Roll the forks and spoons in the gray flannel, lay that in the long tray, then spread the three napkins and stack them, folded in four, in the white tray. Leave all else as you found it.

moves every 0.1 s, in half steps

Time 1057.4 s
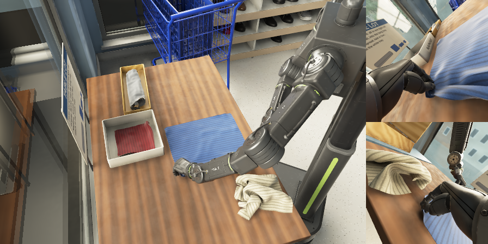C546 R569767442489596473425474439000t514539603i519543606m503536604r490538603l477540592e622717536 L492766432482597519568526431000t517468606i519456606m504463604r489462602l476460592e556672390

R501482508501500502500 L501478504
R500474511 L501472504501496504500
R499470513503502501500 L500466504504494505500
R496466517503502501500 L500464506504494505500
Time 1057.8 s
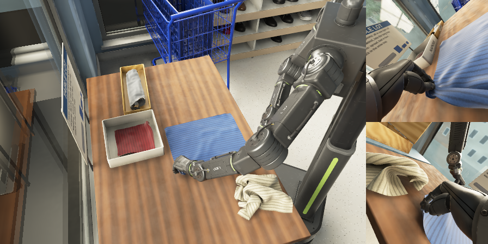C546 R569763444488596474425474439000t514539603i519543606m503536604r490538603l477540592e621717538 L491762433479596519569528434000t517468606i519456606m504463604r489462602l476460592e557670387

R496464521505504502500 L499460509507492506500
R493460526505504502500 L499458509505490507500
R492460529505506502500 L498456512507490508500
R493458531505506502500 L499454513505490507500
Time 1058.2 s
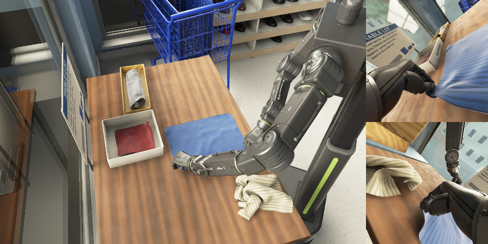C546 R567756448487596477424475440000t514539603i519543606m503536604r490538603l477540592e620716541 L490755434475594521572533438000t517467606i519456606m504463604r489462602l476460592e561668384

R493460531505508502500 L498454516507490506500e514488486
R492460533505510502500 L498456518505488507500e510486487
R490462539505514502500e496494521 L496460527505488507500e504492494
R488466546504516500500 L495464536505488507500
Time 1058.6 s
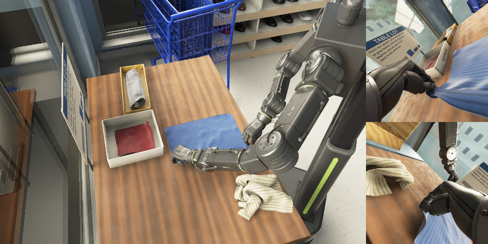C546 R565750454484597481421476444000t514539603i519543606m503536604r490538603l477540592e620716545 L489748438470593522574537444000t517467606i519456606m504463604r489462602l476460592e563666382

R488468550504520500500 L494466543504490505500
R488470552504522500500 L491468547504490505500
R488470552504524500500 L491468547502490506500
R488470552506524500500 L491470547501488504500
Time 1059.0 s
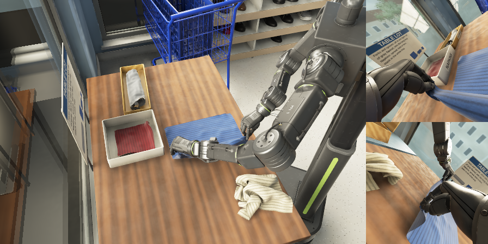C546 R563745462482597485414477454000t514539603i519543606m503536604r490538603l477540592e621716548 L487743445466591522576540449000t517467606i519456606m504463604r489462602l476460592e561665383

R488468550506524500500 L491470547501488504500
R488470552506522500500 L492470546501488504500
R487470553507522501500 L491470547501490504500
R488472550505522502500 L492470544501490504500
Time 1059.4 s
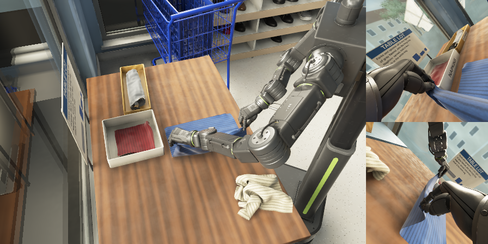C546 R560740471481598491409479465000t514539603i519543606m503536604r490538603l477540592e623716551 L485738453463591521579542455000t516467606i519456606m504463604r489462602l476460592e558665385

R491474542504520500500 L493474537501492504500
R494482533503514501500 L497480529501494504500
R498488518502508499500 L498488518501496502500
hold
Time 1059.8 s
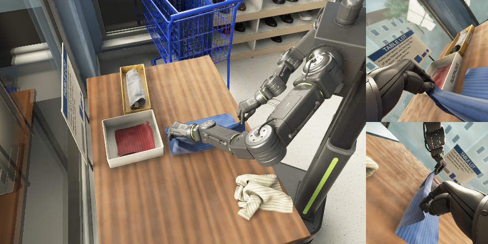C546 R559737476480598494406479472000t514539603i519543606m503536604r490538603l477540592e623716552 L484736457461590520580544458000t516467606i519456606m504462604r489462602l476460592e556665387

hold
hold
R503500501501500502500
hold
hold
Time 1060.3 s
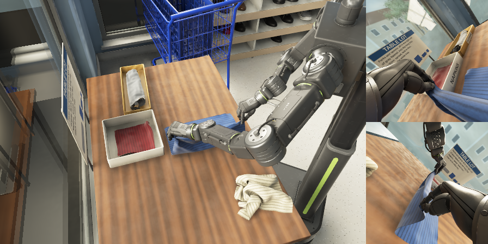C546 R559737476480598494406479472000t514539603i519543606m503536604r490538603l477540592e623716552 L484736457461590520580544458000t516467606i519456606m504462604r489462602l476460592e556665387

hold
R501502508500504500500 L500500506
R498506516500508500500 L498504516500498500500
R494512528499512498500e504500509 L495510530501496502500
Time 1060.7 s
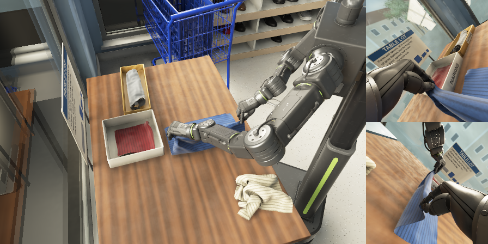C546 R558738478480598495406479474000t514539603i519543606m503536604r490538603l477540592e624716552 L483736458461590520580544459000t516467606i519456606m504462604r489462602l476460592e555666388

R491516538499518498500e507500512 L492516540501494502500
R490520545499520498500 L491520547501494502500
R490522549502522499500 L490522549501494502500
R490524549502522499500 L490522551501494502500
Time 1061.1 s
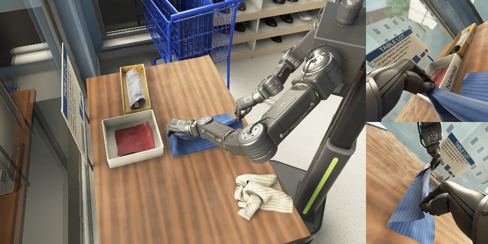C546 R556741485480598497403480485000t514539603i519543606m503536604r490538603l477540592e626716554 L481740466460589519581545462000t516467606i519456606m504462604r489462602l476460592e552670393

R490522549502524499500 L490522551501494502500
R490524549501524497500 L490522551501492502500
R488522550499524498500 L490520551501492502500
R488524550499522498500 L490520551499492503500
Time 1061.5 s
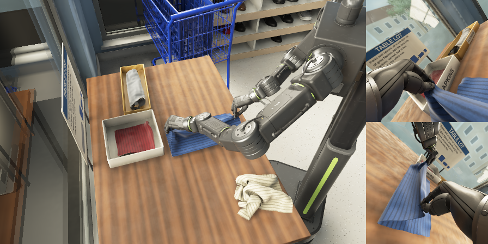C546 R554745493482598499402482498000t514539603i519543606m503536604r490538603l477540592e629717556 L479744474458589518582545465000t516467606i519456606m504462604r489462602l476460592e549676401

R488522550500522500500 L490520551499494503500
R490522549502522499500 L490522551501494502500
R490524545502522499500 L491524547501494502500
R491526538502520499500 L492526540501494502500
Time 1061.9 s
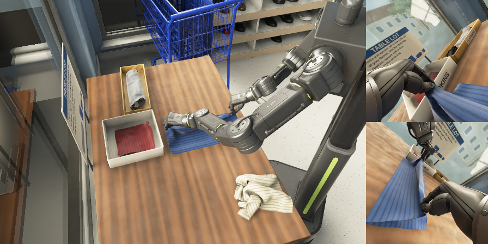C546 R552749501482598502402482511000t514539603i519543606m503536604r490538603l477540592e631717557 L477748482457589516583546468000t516467606i519456606m504462604r489462602l476460592e546681409

R495528530500518500500 L495528532
R497530525500516500500e504502499 L496530527501496502500
R498532522500516500500e502502499 L496532523501496502500
R497532520500516500500 L496534523
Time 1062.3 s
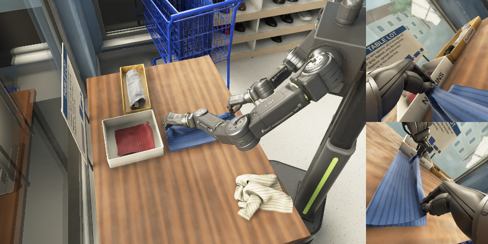C546 R551755506483598504404483520000t514539603i519543606m503536604r490538603l477540592e632718556 L476753487456588516583547471000t516467606i519456606m504462604r489462602l476460592e546686416

R497532520500514500500 L497534520500496500500
R496532521500514500500 L497534520
R497532520500514500500 L498532522500496500500
R497530520500514500500 L498532522
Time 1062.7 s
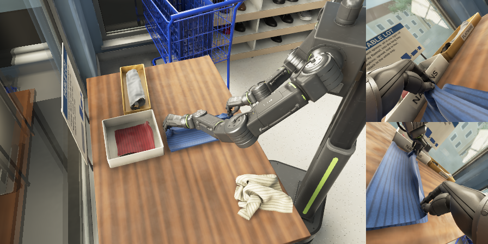C546 R550760509484599505406483528000t514539603i519543606m503536604r490538603l477540592e633719555 L475759490456588515584547472000t516467606i519456606m504462604r489462602l476460592e546690422

R497530520501514502500 L497532520498496501500
R498524516501512502500 L498528518
R499520513 L500522515
R501514508500504500500 L502514510
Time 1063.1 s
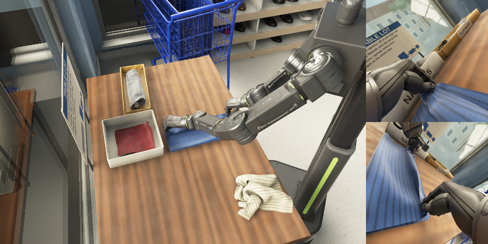C546 R549764512483598506408482534000t514539603i519543606m503536604r490538603l477540592e634719554 L474764493455588514584547473000t516467606i519456606m504462604r489462602l476460592e547693428

R500510506 L500508506
R501506504 L502504506
R501504504 L501502504
hold
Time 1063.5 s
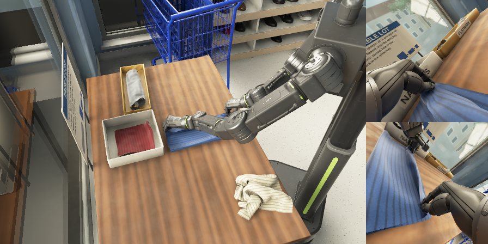C546 R549766512484598506408482534000t514539603i519543606m503536604r490538603l477540592e634719554 L474766494455588514584547473000t516467606i519456606m504462604r489462602l476460592e547694430

hold
L503498501
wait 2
R505488491 L505486491
R507474480500496500500 L507472480
R511458468500494500500 L511456468
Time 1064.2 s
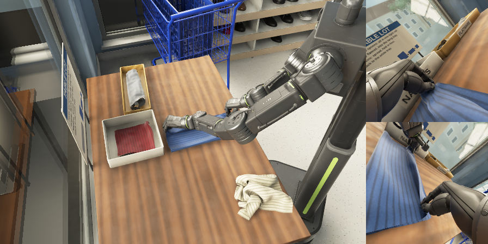C546 R550764511484598506408483534000t514539603i519543606m503536604r490538603l477540592e634719553 L474764493455588514584547473000t516467606i519456606m504462604r489462602l476460592e547693428

R513448458500492500500 L513446458
R517446450500492500500 L515444451
R517446446500490500500e506508465 L515444447
R518450441500488500500e520512447 L518450441500502500500
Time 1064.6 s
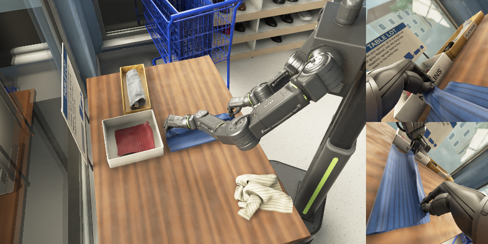C546 R552756504484598506406483529000t514539603i519543606m503536604r490538603l477540592e633720550 L476755485455588514584547473000t516467606i519456606m504462604r489462602l476460592e547688416

R519454439500486500500e531516432 L519452439500504500500
R521458438500486500500e537514425 L520454436
R519460441500488500500e538510422 L519458439500504500500
R515470455e532506435 L514468454
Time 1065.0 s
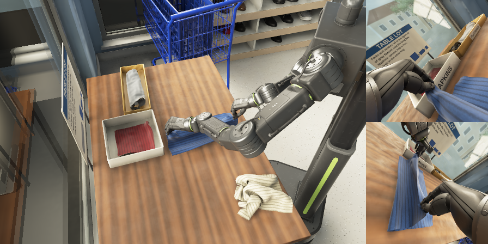C546 R554749493483599504404483522000t514539603i519543606m503536604r490538603l477540592e639722538 L479748474455588514584547472000t516467606i519456606m504462604r489462602l476460592e549681405

R509484475e526504451 L509484473
R503504501501502502500e524502469 L503502501
R497518520501508502500e517502484 L498518522500498500500
R494526533501512502500 L494526535
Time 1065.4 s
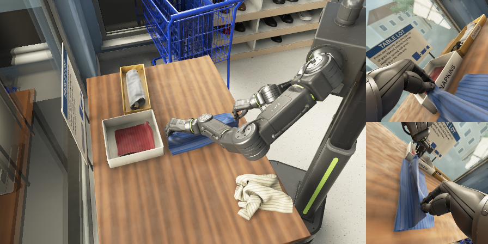C546 R555748491483598504404483522000t514539603i519543606m503536604r490538603l477540592e643723532 L480747472456588515584547471000t516467606i519456606m504462604r489462602l476460592e549680403

R493530537500514500500 L493530537500496500500
R493530537500512500500 L493530535500496500500
R494532535500510500500 L494532535
R494534528500508500500 L495534530
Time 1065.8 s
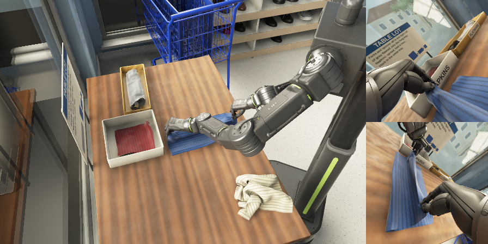C546 R553753497484598505406483528000t514539603i519543606m503536604r490538603l477540592e644723533 L478753478456589514584546473000t516467606i519456606m504462604r489462602l476460592e548685410

R495536526500506500500 L496534527
R496536523501506502500 L497534525
R496536523 L496534523
R498536522500504500500e493500520 L498536522
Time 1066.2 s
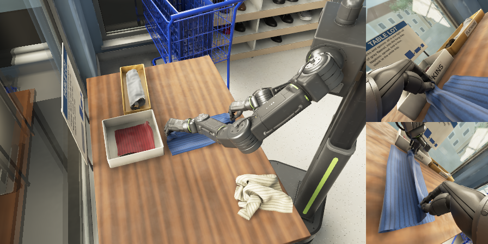C546 R552759501483598506407482532000t514539603i519543606m503536604r490538603l477540592e644723534 L477759482456589514584546473000t516467606i519456606m504462604r489462602l476460592e548689416

R496534523498504501500e489498522 L498534522
R497530520500504500500e490498519 L499530520
R498524516498504501500 L498524516
R500516511 L499514509
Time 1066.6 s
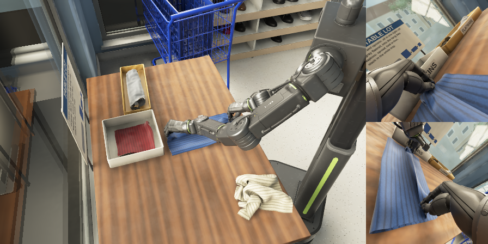C546 R551765504484598506408482534000t514539603i519543606m503536604r490538603l477540592e643723537 L476764486456589514584546473000t516467606i519456606m504462604r489462602l476460592e549693422

hold
L503500501
hold
hold
Rt501515493i497485494m501499499r499501500l499501500 Lt499477490i497515494m500503498r500499500l500499500
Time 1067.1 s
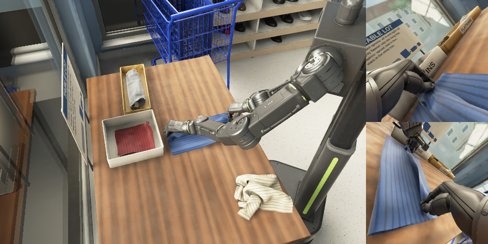C546 R551766505484598506408483534000t514539603i519543606m503535604r490538603l477540592e643723537 L476765486456589514584547473000t516467606i519456606m504462604r489462602l476460592e549693423

Rt500502498i499496498m500507501r499507500l499506501 Lt498488495i498505498m499495500r499492501l499495500
Rt499485501i500512501m499520502r499521502l498518501 Lt496505498i499490500m499486501r499487501l499484501
Rt498477502i501516500m500527503r499519500l500523500 Lt496514499i497484500m499483501r500482500l500483500
Rt497475502i500514500m501523501r500513499 Lt498516500i499484499m500486501l501485500
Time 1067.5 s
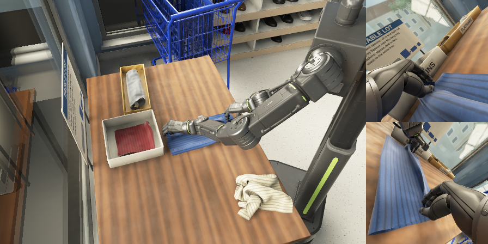C546 R551766505484598506408483534020t513524605i519556607m503557607r488557603l476559593e643723537 L476765486456589514584547473013t513474604i518446606m503448605r489447603l476445593e549693423

Rt499486501i499510499m501511499r501507498 Lt499511500i499491499m500490500l501493499
Rt500495500m500503499r501505499l501503499 Lt500504500r501496500l501496499
Rr501504500
Rm500499500 Li500501500r500499500
Lt500499500
